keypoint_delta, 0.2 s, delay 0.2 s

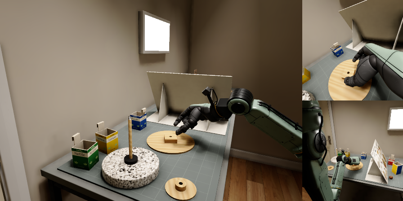R 113 300 710, -73 68 1, 2 0 100, 45, tips 20 12 148, 19 99 150, 8 53 89, -14 49 79. Base. Camera 375, 0 26 97, 100 0 0

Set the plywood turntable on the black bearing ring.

R485527500501499506501499492t500505500i500495500m500500500r500500499 B500500500
